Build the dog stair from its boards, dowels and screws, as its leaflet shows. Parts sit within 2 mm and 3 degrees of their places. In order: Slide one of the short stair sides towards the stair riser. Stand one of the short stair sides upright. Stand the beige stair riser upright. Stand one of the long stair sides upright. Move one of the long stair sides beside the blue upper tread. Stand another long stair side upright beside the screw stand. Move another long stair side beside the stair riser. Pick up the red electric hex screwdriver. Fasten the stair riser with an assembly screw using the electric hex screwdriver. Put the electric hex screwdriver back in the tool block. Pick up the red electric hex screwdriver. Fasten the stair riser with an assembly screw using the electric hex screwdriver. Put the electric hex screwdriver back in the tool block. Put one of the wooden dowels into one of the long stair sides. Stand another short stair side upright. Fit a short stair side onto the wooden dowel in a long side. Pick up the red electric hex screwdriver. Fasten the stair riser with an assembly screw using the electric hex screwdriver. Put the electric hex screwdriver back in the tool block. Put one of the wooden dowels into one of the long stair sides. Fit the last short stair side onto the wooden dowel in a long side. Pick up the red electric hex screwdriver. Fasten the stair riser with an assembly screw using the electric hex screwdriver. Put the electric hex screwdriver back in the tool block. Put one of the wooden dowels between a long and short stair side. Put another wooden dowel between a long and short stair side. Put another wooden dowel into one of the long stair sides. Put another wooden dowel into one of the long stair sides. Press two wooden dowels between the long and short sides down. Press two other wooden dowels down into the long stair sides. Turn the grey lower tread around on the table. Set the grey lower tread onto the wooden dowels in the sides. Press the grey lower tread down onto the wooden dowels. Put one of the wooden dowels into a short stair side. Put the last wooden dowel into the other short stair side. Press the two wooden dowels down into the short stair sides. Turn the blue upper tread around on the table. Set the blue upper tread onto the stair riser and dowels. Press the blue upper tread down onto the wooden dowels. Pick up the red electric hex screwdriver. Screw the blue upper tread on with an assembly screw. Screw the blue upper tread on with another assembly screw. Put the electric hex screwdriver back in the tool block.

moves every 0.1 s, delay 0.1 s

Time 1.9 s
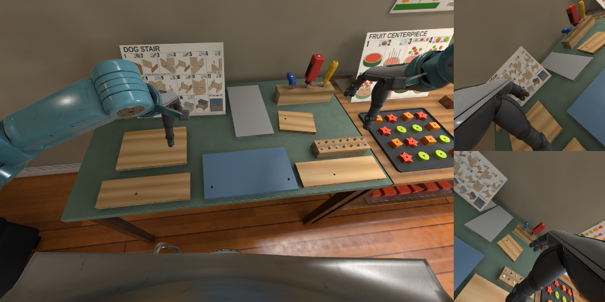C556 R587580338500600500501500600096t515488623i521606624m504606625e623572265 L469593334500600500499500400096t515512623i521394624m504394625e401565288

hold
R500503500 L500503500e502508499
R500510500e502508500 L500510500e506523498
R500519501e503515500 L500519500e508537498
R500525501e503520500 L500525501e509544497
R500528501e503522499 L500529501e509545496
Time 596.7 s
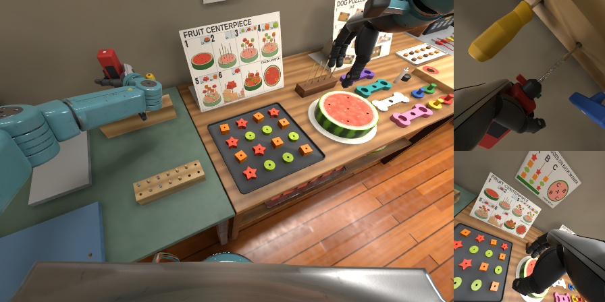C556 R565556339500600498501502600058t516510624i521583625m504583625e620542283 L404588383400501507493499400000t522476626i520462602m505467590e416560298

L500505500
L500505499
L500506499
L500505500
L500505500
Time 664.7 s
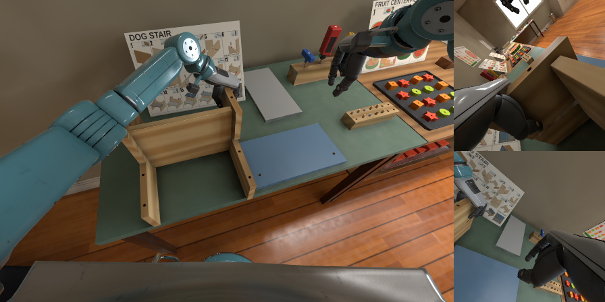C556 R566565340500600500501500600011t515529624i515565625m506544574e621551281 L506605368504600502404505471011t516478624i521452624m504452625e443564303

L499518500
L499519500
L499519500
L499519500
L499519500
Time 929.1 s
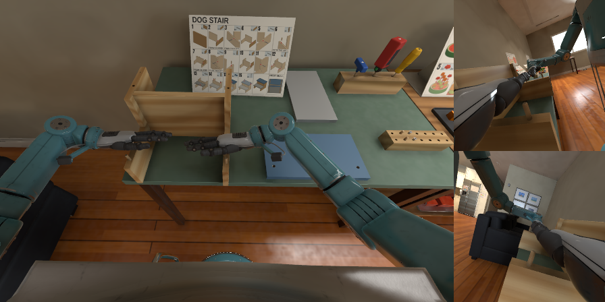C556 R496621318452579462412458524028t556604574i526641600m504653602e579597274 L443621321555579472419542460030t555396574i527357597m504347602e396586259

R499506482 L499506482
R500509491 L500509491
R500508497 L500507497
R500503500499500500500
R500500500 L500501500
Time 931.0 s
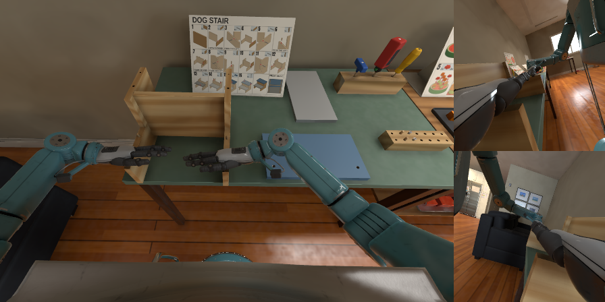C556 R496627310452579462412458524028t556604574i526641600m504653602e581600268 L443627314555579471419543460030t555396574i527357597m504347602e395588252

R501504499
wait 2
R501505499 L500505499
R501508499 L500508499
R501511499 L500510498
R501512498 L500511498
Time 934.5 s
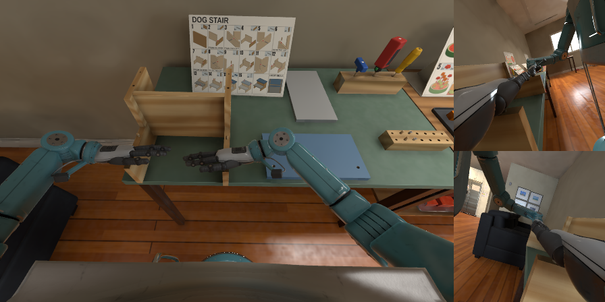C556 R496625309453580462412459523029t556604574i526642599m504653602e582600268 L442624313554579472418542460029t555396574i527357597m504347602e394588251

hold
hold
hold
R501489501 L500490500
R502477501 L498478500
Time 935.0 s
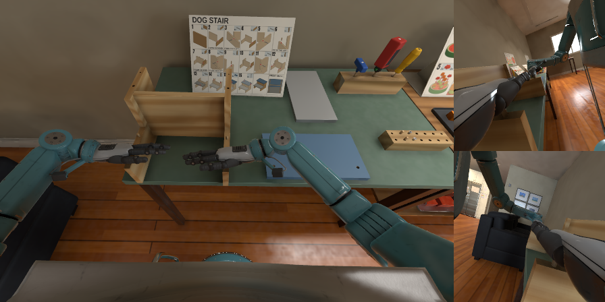C556 R496624309452579461412458524029t556604574i526642599m504653602e582600268 L443623313555578471419542460029t556396574i527357597m504347602e394587251

R505467500 L495467499
R508462499 L492462499
R511458500 L490459500
R511458500 L489458501
R510461500499499501500 L490461501e487482501
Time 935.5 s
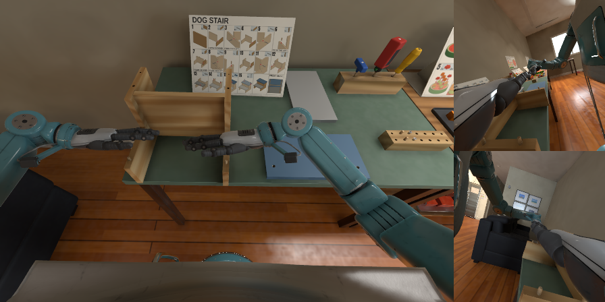C556 R500603309452579462412458524029t556604574i526642599m504653602e588595272 L438602313555579472419542460029t556396574i527357597m504347602e387580250

R508466499 L491467500
R507473500 L493473500
R505479500 L495480500
R503488500500500500500 L497489500
L499496500
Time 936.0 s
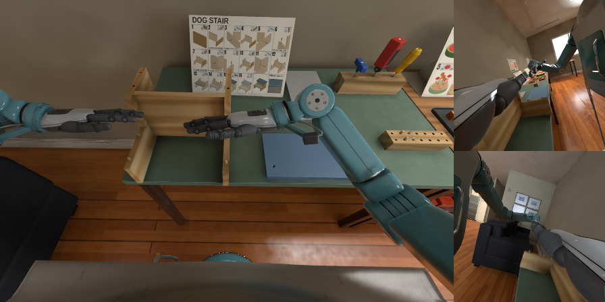C556 R503590309452578461413458523029t556604574i526642599m504653602e591592275 L435590313555579471419542460029t556396574i527357597m504347602e383575251

hold
hold
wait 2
Lt503502501i499502501m500501502
Lt519519512i496509510m500519515
Lt521548530i492522519m500573521
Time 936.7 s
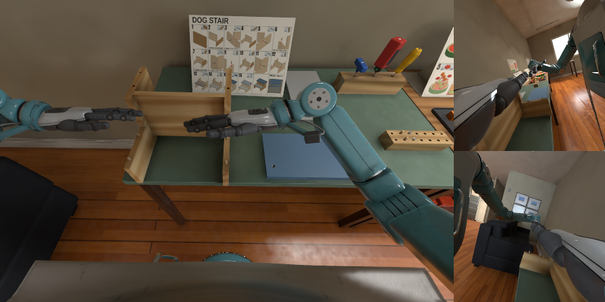C556 R504589309452578461413458524029t556604574i526642599m504653602e591591276 L435589313555578471419542460029t558397575i526358598m504347603e383574251

Ri501502497 Lt499576544i490527520m501602488
Ri500501498 Lt456590540i492529517m502583459
Ri500502497 Lt442571521i496518509m502538456
Lt458542505
Ri500503497 Lt482520497m501502493
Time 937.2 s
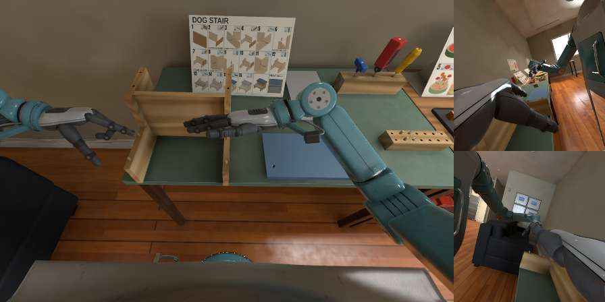C556 R504589309452578461413458524028t556604574i526641600m504653602e591591276 L435590313555578471419542460060t529500626i515393623m506456581e383574251

Lt491508497m500500495
Rt503498501i500500499m500499501
Rt519481512i497491509m499478516
Rt521453530i492478519m499431522
Rt500424544i491471521m501400490
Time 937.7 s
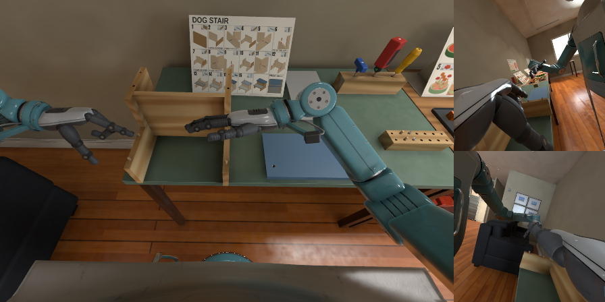C556 R504589309452578461413458524029t573586586i523634607m503625621e591591276 L435590313555578471419542460072t515512623i515394624m506457574e383574251

Rt456410540i492472517m503420459
Rt442428521m503460452
Rt458458505
Rt483480497i500497501
Rt491492498
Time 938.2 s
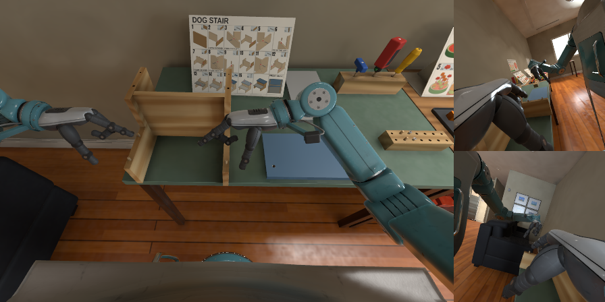C556 R504589309452578461413458524067t522493625i515606623m506544576e591591276 L435590313555578471419542460072t515512623i515394624m506457574e383574251

hold
hold
Rt498500500
hold
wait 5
R509492504500506497500t500503501i500491502 L502490504500495503500t500490502i500503501
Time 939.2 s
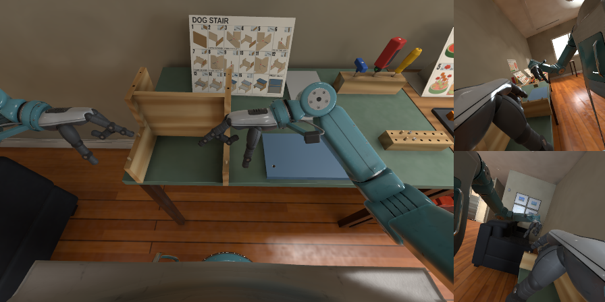C556 R504589309452578461413458524072t515488623i515605624m507543575e591591276 L435590313555578471419542460072t515512623i515394624m506457574e383574251

R518483508500511494500t500505502i500489502 L504481508499489506500t500488502i500505502
R524476510500514493500 L505475509499487508500
R525475511499515492500t500504501i500494500 L505476509499487508500t500494500i500504501
R525474512499516491500t500505500i500495500 L505475510499486508500t500495500i500504500
R525474511500517491500i500496500 L505475511499486508500t500495500i500502500
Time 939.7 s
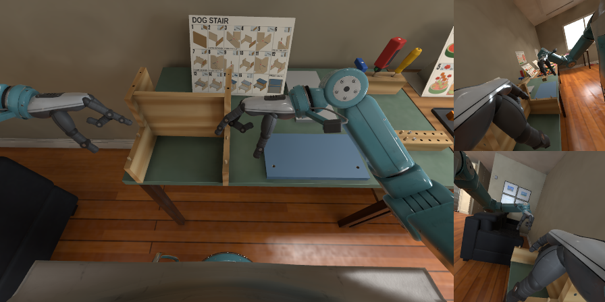C556 R514580314454584471415468542060t515493625i515593625m507543575e601584277 L437580318550584480423532444055t515500624i515402626m506457574e378566250

R525474511500517492500t500504500i500495500 L505475510500486508500t500494500i500499499
R525475511499516492500t500504500i500495500 L506477510500486508500t500494500i500497498
R525477512499516491500t500505500i500495500 L506479511499487508500t500495500i500496498
R525479512500516491500i500495500 L505480511499487508500t500495500i500496498
R525481512500516491500t500504500i500495500 L505481511499486508500t500496500i500491498
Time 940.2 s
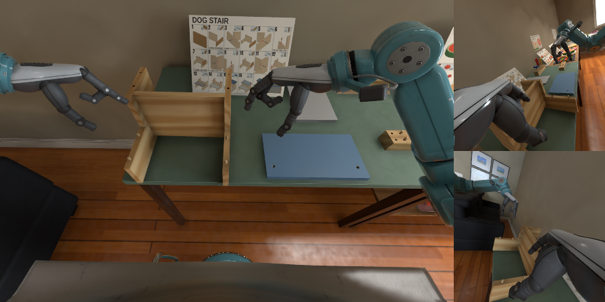C556 R526568320460590482426480564049t515500625i516586625m507543575e609575279 L439569323541590489434521428045t515492624i515407627m506457574e376558252

R525483512500516492500t500504500i500495500 L506483510499486507500t500496500
R525487512499516492500t500504500i500495500 L506486510499486507500t500496500
R525490512499516491500t500504500i500495500 L506489511499487508500
R525492512500516491500t500504500i500495500 L506491511499487508500t500497500
R525493512500517491500t500504500i500495500 L506493511499486508500
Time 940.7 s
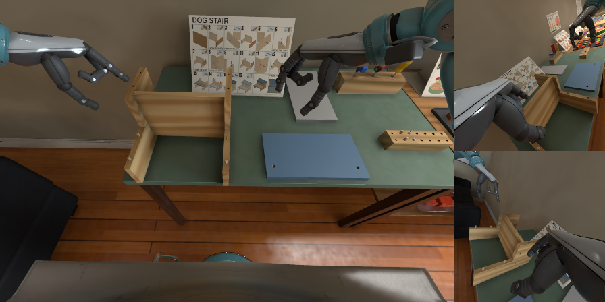C556 R541560328471596493448491585039t515507625i516578625m507543575e615562282 L442560330528596496453510412043t515486624i515399625m506457574e378553263

R525496512500517491500t500504500i500495500 L506496510499486508500t500498500
R525498512500516491500t500504500i500495500 L506497511500487508500
R524499512499516491500t500504500i500495500 L506498511500487509500t500498500
R524499513499516491500t500505500i500495500 L506499511499486509500
R524499513500516491500t500505500i500495500 L506499511499486508500
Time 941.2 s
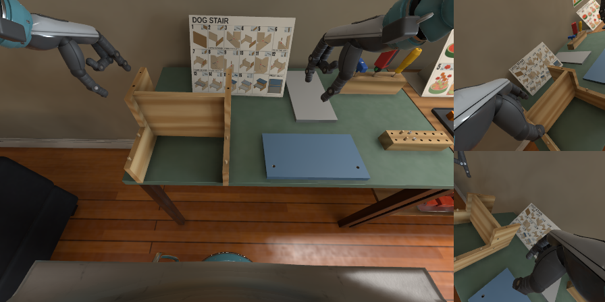C556 R554559334486599498475498597029t515513625i516570626m507543575e617556283 L444559335514599500475504403041t515484624i515399625m506457574e385552275

R524500512500516491500t500505500i500495500e504486501 L506499512499487508500t500498499i500505501
R523500511500515492500t500505500i500495500e506482500 L506499511499487508500t501483497i500521504m500500498
R520500510500513493500t500505500i500495500e506482499 L506500510499487508500t500499500i500502500m500499500e515490520
R512500506500508496500t500506500i500494500e503489500 L504500507500492505500t500501501i500494498m500500501e509491512
R504499502t500506500i500494500 Lt499503501m500500501
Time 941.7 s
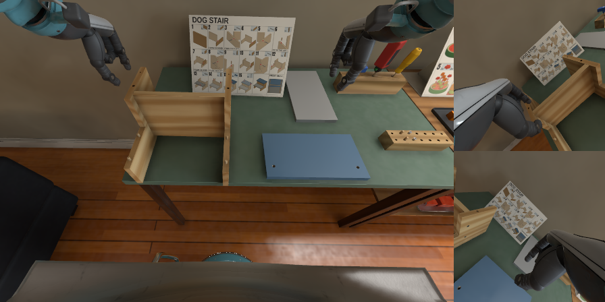C556 R565559340498600500499500600019t515519625i516563626m507543575e619550283 L447558341502600500497500400024t516474623i516414628m506456573e392549284

Rt499506500i500494500 Lt499500501
Rt500506500i501494500 L499500499500500500500t500498500
Rt500506500i501494500 Lt500497500
Rt500506500i501494500 L500500500t500497500i500491498
Rt500506500 B501497500
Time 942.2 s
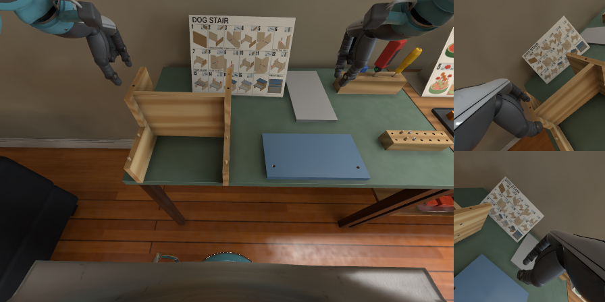C556 R566558340500600500501500600006t515528625i516555626m507543575e619548283 L447558341500600500499500400030t515477624i515407627m506456574e392548285

Rt500506500 Lt500498500 B504491500
Rt500506500 Lt500498500 B507483500
Rt500506500 Lt500498500 B510475500
Rt500506499 Lt500498500 B513468500
Rt500506499 Lt500498500 B516462500
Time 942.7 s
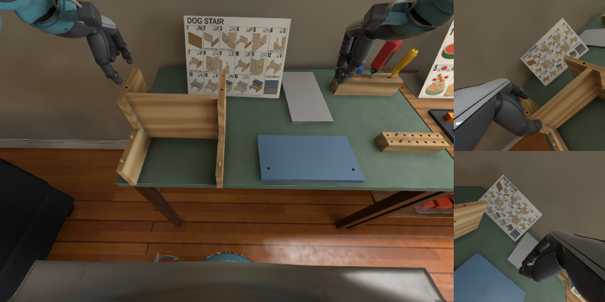C556 R566558340500600500501500600000t515537625i517551625m507543575e620548283 L447558341500600500499500400031t515474624i515399625m506456574e393548285

Rt500506498i500496499m500500499 B518457500
R501501501t501511496i502489496m500500497 Lt500498500 B520452501
Rt500504499i501495499 B522447501
Rm500500497 B524443500
Rm500500497 Lt500498500 B525440500
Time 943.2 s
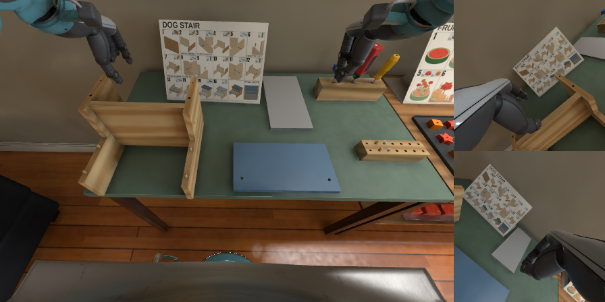C556 R566558340500600500501500600000t515540624i517551625m507543572e620548283 L447558341500600500499500400028t515471624i515399625m506456574e393548286

Rm500500497 B526437500
Rm500500497 B527435500
Lt500498500 B527435500
B527435501
B527436501
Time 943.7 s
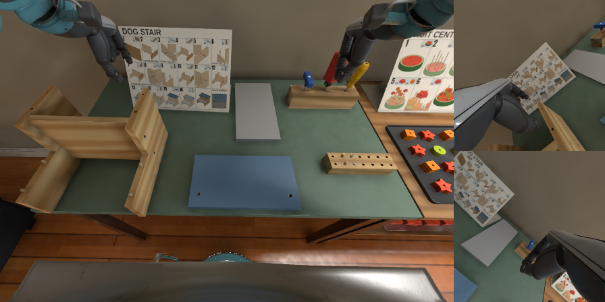C556 R566558340499600500501500600000t515540624i517551626m507543568e623548285 L447558341500600500499500400026t515469624i515399625m506456574e396548287

Rt500503499 Lt500499500 B526438500
B525440500
Ri500497499 Lt500499500 B523443500
B522447500
Lt500499500 B520452500
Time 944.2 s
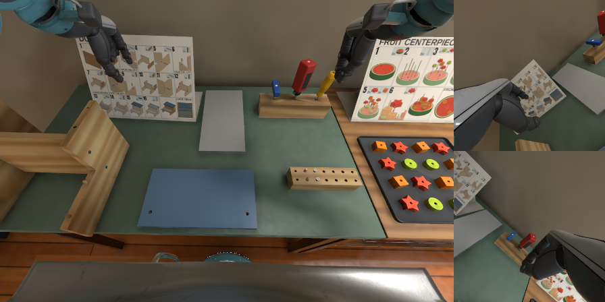C556 R566558340499600500501500600000t515539624i517551625m507543568e619548283 L447558341500600500499500400025t515467624i515399625m506456574e392548285

Ri501497499 Lt500498500 B518458500
B515464500
Lt500498500 B512470500
Lt500498500 B509477500
B507484500
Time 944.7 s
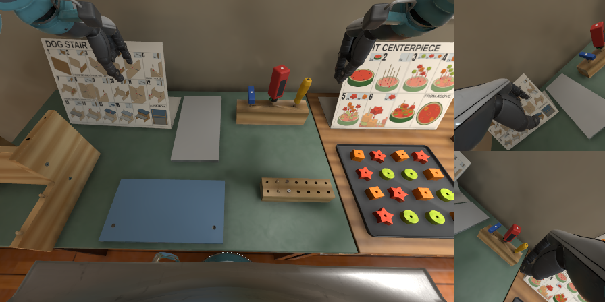C556 R566558340499600500501500600000t515540624i517551626m507543568e619548283 L447558341500600500499500400022t515465624i515399625m506456574e392548285

Lt500498500 B504491500
hold
Lt500498500
Lt500498500
Lt500498500
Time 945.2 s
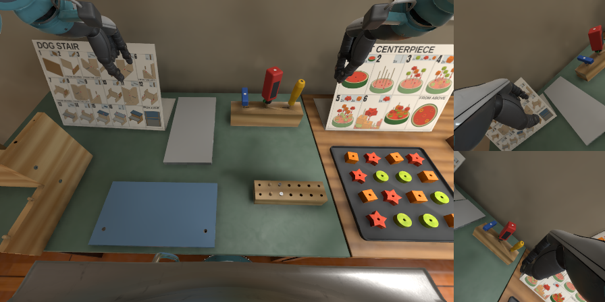C556 R566558340499600500501500600000t515540624i517551626m507543568e619548283 L447558341500600500499500400020t516463624i515399625m506456574e393548286

Lt500498500
Lt500498500
Rt500503498 Lt500498500
Lt499497500
Lt499497500
Lt501482492i500519503m500500498
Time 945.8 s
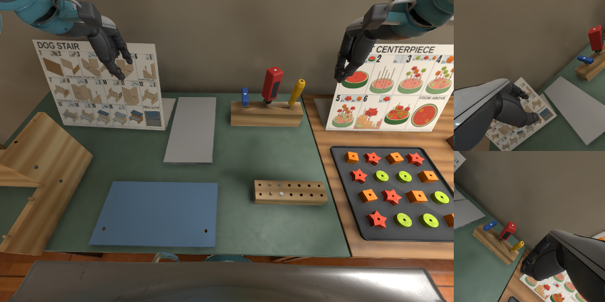C556 R566558340500600500501500600000t515539624i517551625m507543568e619548283 L447558341500600500499500400016t515458625i515399625m506456574e392548285

Rt500503499 Lt504467482i501540502m500500497
Lt500503501i500497499m500500501
Li500482497m500500502
R498501500 L500501501i499483496
R489507500501499500500 L502508507501500500500i499490497
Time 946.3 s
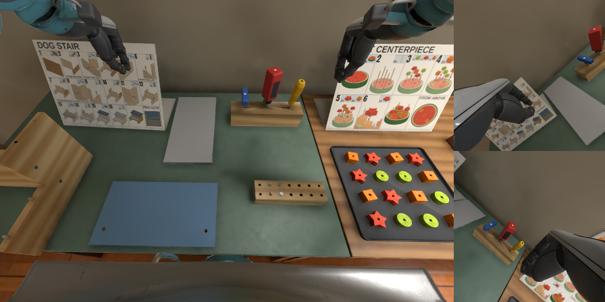C556 R566558340500600500501500600000t515539624i517551625m507543568e619548283 L447558341500600500499500400000t516449622i516413628m506456574e392548285

R478515500502498500500 L505516515502500500500i500495498
R468523501503497500500 L508523522503500500500i500501499
R462527501503496501500 L509527525503500500500i500504500
R459529501504495501500 L509530527504500500500i500504500
R457530500504495501500 L509532529505500500500i500504500
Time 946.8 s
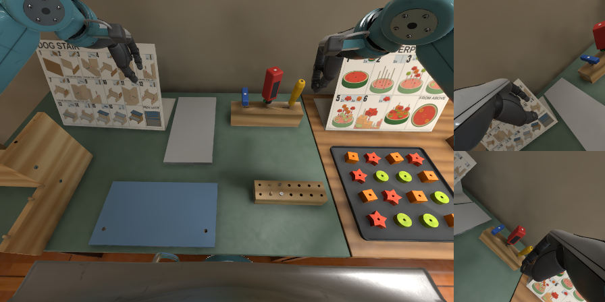C556 R554567341499600503497497600000t515539624i517551625m507543568e614554287 L449567350500600503499503400010t515457624i515408626m506456574e395552287

R457531500504496500500 L510532530505500500500i500504500
R456530501504496500500 L511532530505500500500i500504500
R456530501504495501500 L511533530505501500500t500501500i500504500
R456531500504495501500e474517507 L511533530505501499500i500504500
R457531500504495501500 L510533530505500499500i500504500
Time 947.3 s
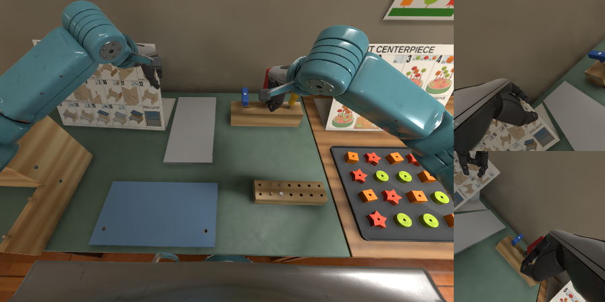C556 R531582341498599510489490599000t515539624i517551625m507543568e601564292 L455583365500599510499510401007t515457624i515413626m506456574e402561289

R457530501504495501500 L510533531505500500500t500501500i500505500
R457531501504495501500 L510533531505500500500i500505500
R456531500504496501500 L510532530505500500500i500505500
R456531500504496501500 L510533530505500500500i500505500e523508508
R457530501504495501500e469512500 L510533529505500500500i500505500
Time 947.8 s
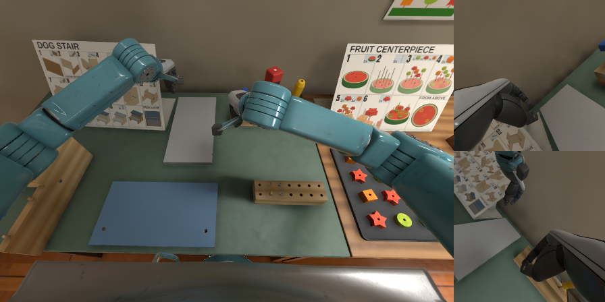C556 R508599341496599516481483597000t515539624i517551625m507543568e585573294 L460600381500598518499518402005t515458624i515420626m506456574e413568293

R458531501504495500500e469511499 L510534527504500499500i500505500
R459532500504496501500e469512497 L509535522504500499500i500506500
R466536500504497501500e474514493 L506535517i500506500
R476538501503497501500e480514491 L503534512502500500500i500506500
R488538500e489513490 L502530507502500500500i500506500
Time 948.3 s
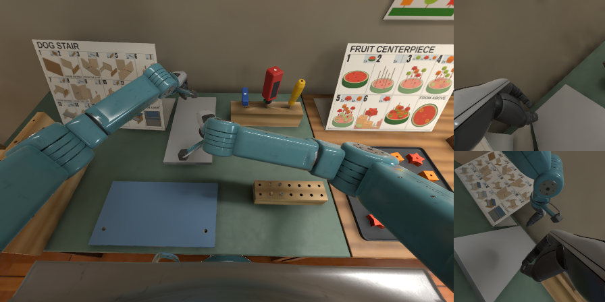C556 R487615342494597523474477594000t515539624i517551625m507543568e569580293 L464618394500597523498523403001t515458624i515429626m506456574e426571296

R496534500 L501527502i500506500
R500527500 L500522500i500506500
R501519500 L500516500i500506500
R501510501 L500508500i500506500
L500503500i501506500
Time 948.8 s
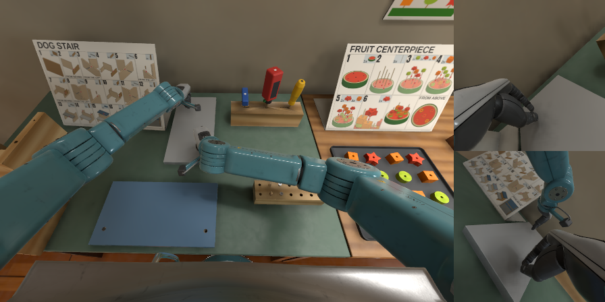C556 R484631342493597524472475593000t515539624i517551625m507543568e565585288 L465631396500597525498525403000t515458624i515437626m506456574e433575296

Li501506500
L500500500i501506500
Li501506499
R500502500 L500502500t502485494i503516493m500500499
R500505500 L500504500t504467484i506531482m500500497
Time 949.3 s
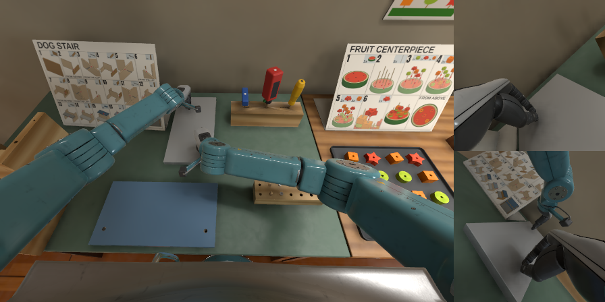C556 R484632342493597524473475593000t515539624i517551625m507543568e565586288 L465632396500597525498525403000t515459624i517446626m506456574e433575296

R500507500 L500505500t505462478i507535477
R500506500t500502499 L500505500t504470484i505527484m500500497
R501507500t503518492i504481491m500500501 L500505500t505479490i504520490m500500497
R501506501t505533482i507465478m500501500 L500505501t505489494i503512494m500500497
R501505501t507540473i511459468m500501498 L499506501t504497498i502504498m500500497
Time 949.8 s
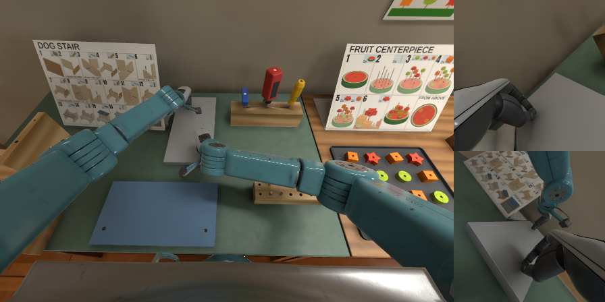C556 R483633342492597524473475593000t514541623i517550625m507543568e565586288 L465634396500597525498525403000t511454622i517448625m506456570e435575296

R501504502t506534479i509465475m500500497 Lt503503500i500499500m500500497
Rt507525485i508472482m500500497 Lt503497498i499506498m500500497
Rt507506497i502498498m500500497 Lt505480489i504524487
Rt505497502i500509506m500500497 Lt508465476i508538472m500499498
Rt504490505i499514508m500500497 Lt510464475i510538471m500499498
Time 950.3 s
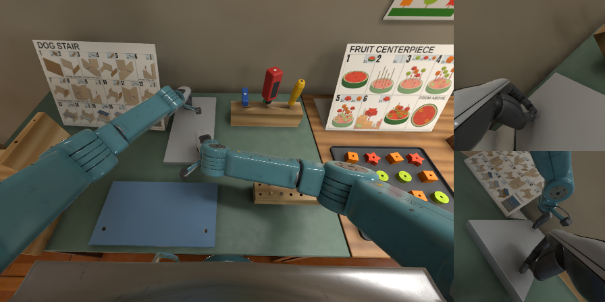C556 R484634342493597524473475593000t510556615i521531615m507545565e565587287 L465634396501597526498526403000t509453620i517449624m506456566e435575296

Rt503477509i499524511m500498510 L500503499t512469478i509530476m500499498
Rt502475508 Lt505519510i496476515m500502510
R500499500t502475506i499524507m500498508 L500497500t502528511i494466516m500505508
R501494500t503479503i500526504m500501503 L500491500t503529509i495466512m500502508
R500490499t502484503i499515501 L499487500t506522505i496472506m500500503
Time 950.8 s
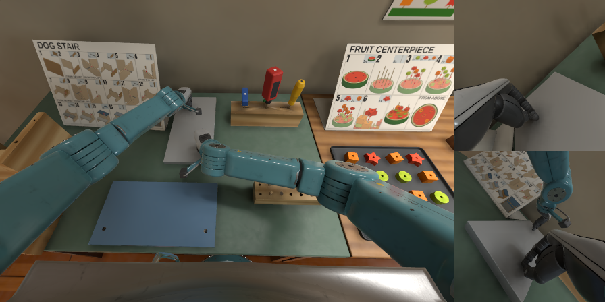C556 R484633342493597524473475593000t511539621i519554625m507543573e565586288 L465634396500597525498525403000t509450619i519460620m506457571e435575296

R500492500t503490503i499507500 L500489500i498486502
Rt502499501i499501500 Lm500500501
Rt501503500i498499499
Ri498498499
Rt500503500
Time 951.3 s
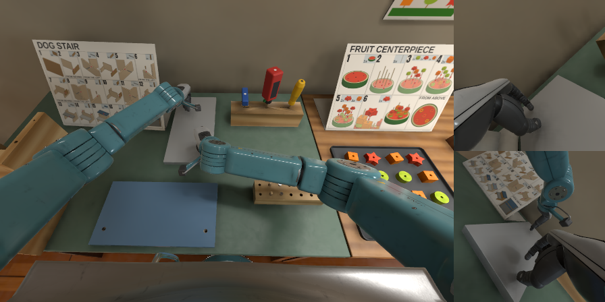C556 R484631342493597524473475593015t515526624i517567626m507544574e565586288 L465631396500597525498525403011t515471624i516435626m506457574e433575296

Ri499499500
Rt500502500i499499500 Lt500499500
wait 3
R500503500 L500503500
R500508500 L500508500
R500511500 L500510500
R501509500 L500507500
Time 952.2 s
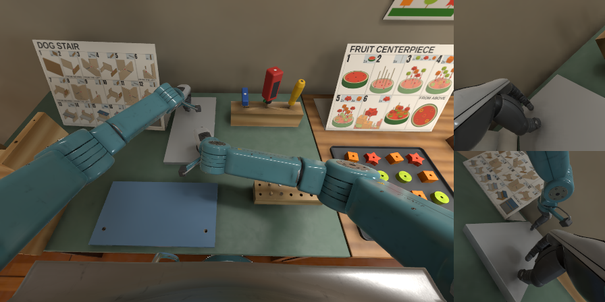C556 R484632342493597524472475593011t515529624i516566625m507544574e565586288 L465632396500597525498525403010t515471624i516435626m506457574e434575296

L499507500
R501507502t502498501 Lt501502501
R501506502 Lt501503501
R501505502
Rt502497501 Lt502504501
Rt503496501
Rt503496502
Lt502504501
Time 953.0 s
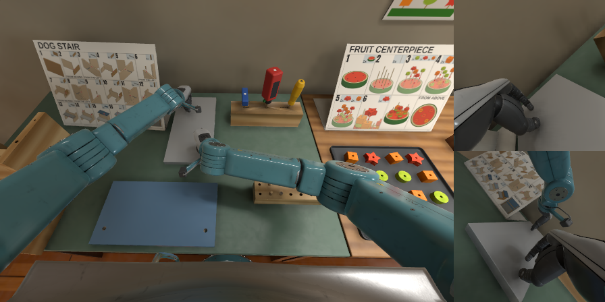C556 R484632342493597524472475593009t514531624i516566625m507544574e565586288 L465632396501597525498525403009t514469624i516435626m506457574e434575297

Rt503496502
R503506501 L500506500t502505502
R510506500t503495501 L502506497500499500500
R517506499500499499500 L505506493
R522505498500498499500 L508506490499498500500t503506501
R524505497500498499500t497492501 L508505489t503509502
